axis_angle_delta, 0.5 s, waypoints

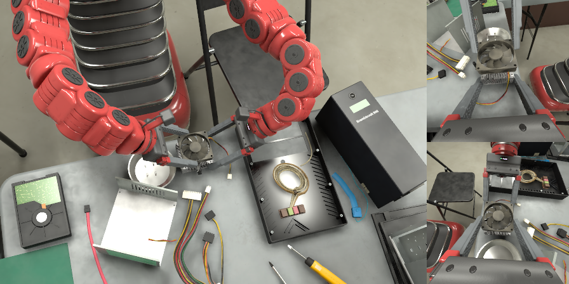R 604 71 65, 0 68 -73, 100 0 0, 69. L 606 128 17, 0 -74 -67, -100 0 0, 68. Camera 962 -63 991, -36 19 -91, 27 96 10

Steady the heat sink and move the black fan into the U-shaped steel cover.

right position: 0.9 -1.2 14.0; rotation: -0.18 0.07 -0.98 1.9; gripper: 6.1
left position: 0.0 0.0 0.0; rotation: 0.68 0.73 -0.01 0.1; gripper: 6.0
